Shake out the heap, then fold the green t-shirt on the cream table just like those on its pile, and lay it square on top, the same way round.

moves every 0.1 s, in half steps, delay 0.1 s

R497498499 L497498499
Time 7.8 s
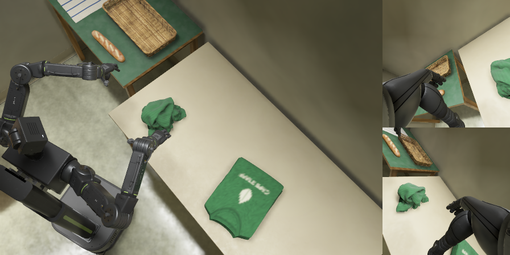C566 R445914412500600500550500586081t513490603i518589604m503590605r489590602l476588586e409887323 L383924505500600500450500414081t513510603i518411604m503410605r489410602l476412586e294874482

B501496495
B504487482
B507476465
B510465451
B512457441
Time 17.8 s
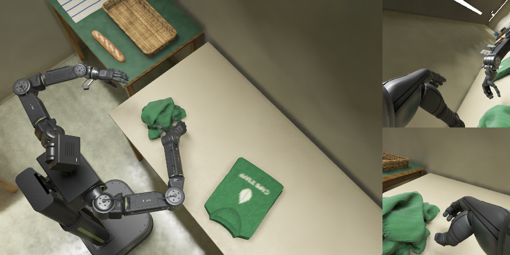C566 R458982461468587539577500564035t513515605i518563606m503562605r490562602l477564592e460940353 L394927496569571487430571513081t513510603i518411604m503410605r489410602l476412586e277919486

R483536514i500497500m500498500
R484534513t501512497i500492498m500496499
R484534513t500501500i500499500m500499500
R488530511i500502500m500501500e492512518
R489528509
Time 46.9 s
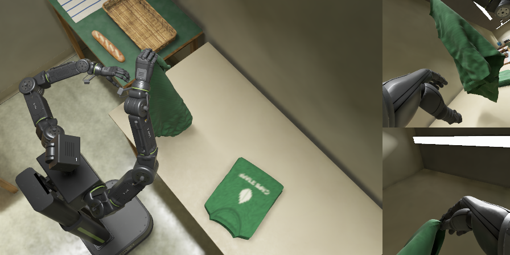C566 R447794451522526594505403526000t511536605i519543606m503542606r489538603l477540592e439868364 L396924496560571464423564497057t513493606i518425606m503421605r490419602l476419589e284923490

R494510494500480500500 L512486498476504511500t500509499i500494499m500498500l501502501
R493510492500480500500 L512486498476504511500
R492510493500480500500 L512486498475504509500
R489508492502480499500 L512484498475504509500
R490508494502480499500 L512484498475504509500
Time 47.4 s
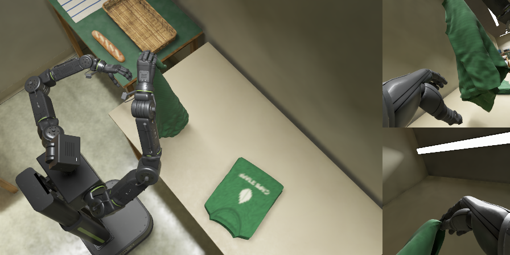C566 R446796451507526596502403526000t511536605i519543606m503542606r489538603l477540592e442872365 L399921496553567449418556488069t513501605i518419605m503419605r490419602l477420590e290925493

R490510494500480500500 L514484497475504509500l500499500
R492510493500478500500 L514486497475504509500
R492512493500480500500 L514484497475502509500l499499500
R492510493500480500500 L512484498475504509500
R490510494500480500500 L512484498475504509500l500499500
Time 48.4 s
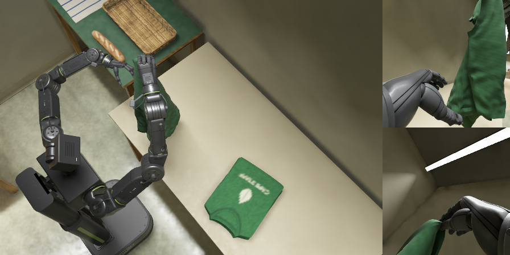C566 R441801450478526594494403525000t511537605i519543606m503543607r489538603l477540592e444878371 L404914495540549422409535476070t513501605i518419605m503419605r490419602l477420590e302927496

R492510493500480500500 L511486496476504511500
R490510494500480500500 L511486496475504509500
R490508494500480500500 L511486496475504509500
R492510493500480500500 L511486496475502509500
R493508495500480500500 L511488496476504511500
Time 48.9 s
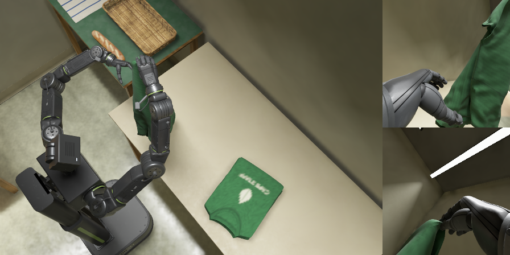C566 R439804450464526589490404524000t511537605i519543606m503543607r489538603l477540592e443880374 L407911495534536413406523473070t513501605i518419605m503419605r490419602l477420590e307927497

R493508495501480502500 L511488496476504511500
R493508495500480500500 L511488496475504509500
R493508495500480500500 L509490495475504509500e526516501
R493506495500480500500 L507492496474504510500e528524500
R493506495500480500500 L507492496474504510500e525522500
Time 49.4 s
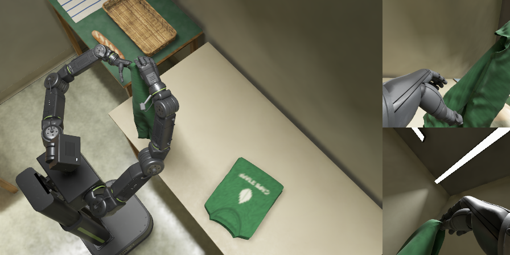C566 R437806450450526583486404523000t511537605i519543606m503543607r489538603l477540592e441879377 L409908495528521406404510473070t513501605i518419605m503419605r490419602l477420590e312929498

R495506496500480500500 L507492496474504510500e525518500
R495506496500482500500 L507494496478504510500e521520497
R495502496500486500500 L504496495485502506500
hold
hold
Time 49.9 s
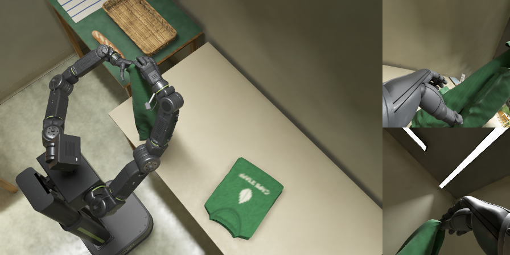C566 R436807450441526576484404521000t511537605i519543606m503543607r489538603l477540592e437876379 L410907494525509404403500475070t513501605i518419605m503419605r490419602l477420590e315932498

hold
hold
R499500494
hold
hold
L500498496
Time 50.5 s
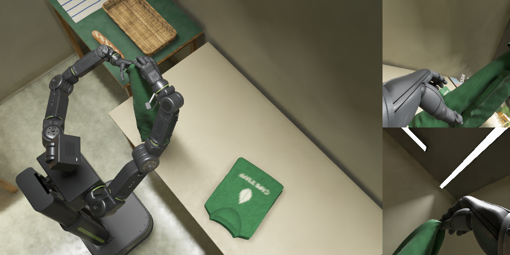C566 R436807450441527576484404521000t511537605i519543606m503543607r489538603l477540592e437876379 L410907494525508404403500475070t513501605i518419605m503419605r490419602l477420590e315933498

hold
hold
hold
L500498496
hold
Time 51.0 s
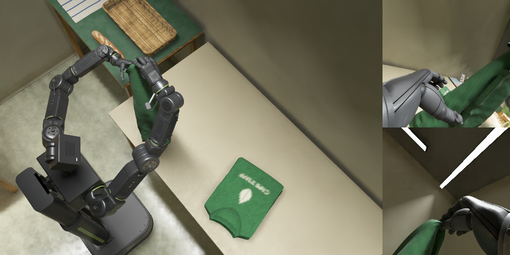C566 R436807450441527576484404521000t511537605i519543606m503543607r489538603l477540592e437876379 L410907494525509404403500475070t513501605i518419605m503419605r490419602l477420590e315933498

hold
hold
hold
hold
hold
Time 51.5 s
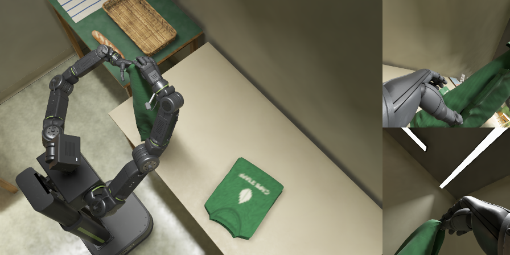C566 R436807450441527576484404521000t511537605i519543606m503543607r489538603l477540592e437876379 L411907494525509404403500475070t513501605i518419605m503419605r490419602l477420590e315933498

hold
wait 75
L502496487500502500500i500503500m500502500r500502500l500502501
L506496478t500494499i500509500m500508500r500508500l500507502
L510494469500504500500t500490499i500513500m500512500r500512500l500511502
L513494465t500490500i500507500m500511500r500511500l500507501
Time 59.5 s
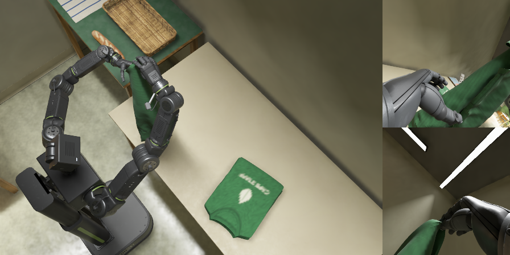C566 R436807450441527576484404521000t511537605i519543606m503543607r489538603l477540592e437876379 L411907492524508403403500476056t513496604i518428605m503427605r490426602l477427592e316933498

L514492460500504500500t500495500i500505500m500505500r500505500l500504500
L515492457500504500500t500495500i500503500m500503500r500503500
L516492454500504500500t500490500i500506500m500502500
L517492452500504500500t500499500i500501500m500501500
L516492454500504500500t500494500i500504500m500503500
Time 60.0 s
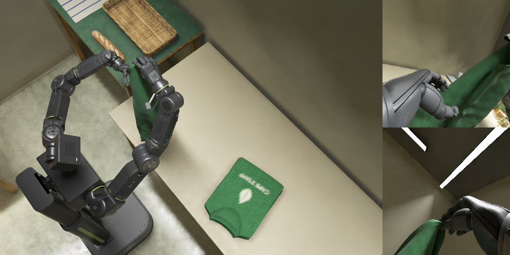C566 R436807450441527576484404521000t511537605i519543606m503543607r489538603l477540592e437876379 L415905483521508403402500479039t513485605i517435605m504433605r490433602l477431592e318933498

L516492454500504500500t500503500i500498500m499500500
L515492457500504500500m500499500
L513492458500504500500m500499500
L512494464500504500500
L508496470500504500500
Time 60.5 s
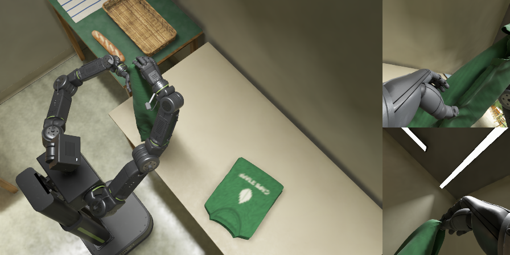C566 R436807450441527576484404521000t511537605i519543606m503543607r489538603l477540592e437876379 L418904474518508402402500482042t513488605i518433605m503433605r490433602l477431592e321933498

L505496481
hold
hold
hold
L499498494502496499500t500497500i500503500m500503500r500503500l500502500
L497498490502492499500t500495500i500505500m500505500r500505500l500505500
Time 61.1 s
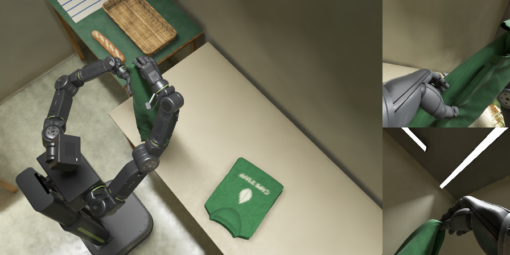C566 R436807450441527576484404521000t511537605i519543606m503543607r489538603l477540592e437876379 L419904472517508402401500483042t513488605i518433605m503434605r490433602l477431592e322933498

L497498486500490500500t500495500i500505500m500505500r500505500
L496498481500490500500t500495500i500502500m500501500l500504500e480490502
L497498479500490500500t501482496i500509499m500504499
L496498477500488500500t500497500i500502500m500501500
L496498477500488500500t499503500
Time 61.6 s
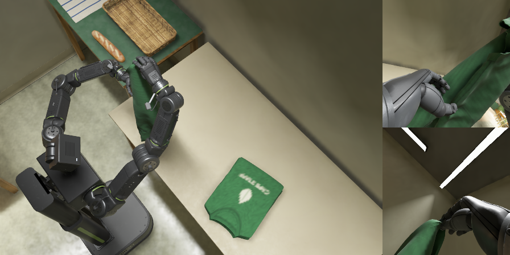C566 R436807450441527576484404521000t511537605i519543606m503543607r489538603l477540592e437876379 L419904469524508403403500476022t513475603i518442605m503440605r490438602l477437592e317932498

L496498477500490500500i500497500
L499498478i500498500
L502498478500496500500
L506498478
L506500478
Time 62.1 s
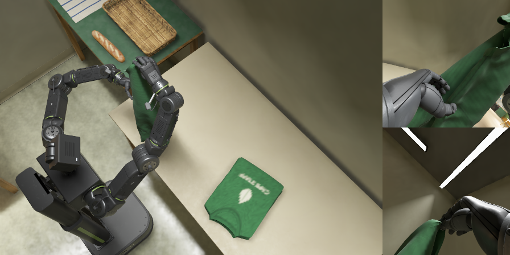C566 R436807450441527576484404521000t511537605i519543606m503543607r489538603l477540592e437876379 L419903465530508405405500470030t512482604i518440605m503439605r490438602l477437592e315931498

L506500478
L504502479
L502500483
L502500487
hold
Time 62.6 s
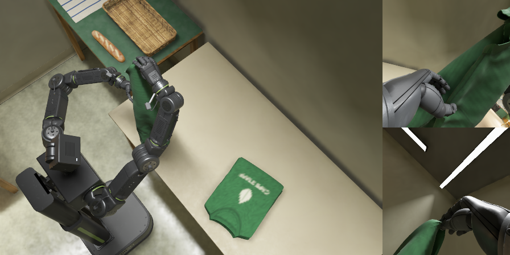C566 R436807450441527576484404521000t511537605i519543606m503543607r489538603l477540592e437876379 L420904461531508405405500469030t512482604i518439605m503439605r490438602l477437592e315931498

hold
hold
Lt500496500i500504500m500505500r500505500l500504500
hold
Lt500496500i500504500m500505500r500505500l500504500
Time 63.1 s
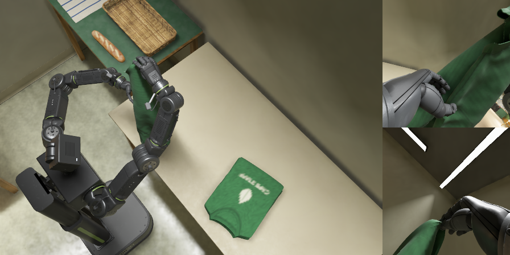C566 R436807450441527576484404521000t511537605i519543606m503543607r489538603l477540592e437876379 L420904461530508405405500469026t512480604i518441605m503442605r490441602l477439592e316931498

Lt500497500i500504500m500505500r500505500l500505500
Lt500497500i500504500m500505500r500505500l500505500
Lt500497500i500504500m500505500r500505500l500505500
Lt500497500i500504500m500505500r500505500l500505500
Lt500497500i500504500m500505500r500505500l500505500
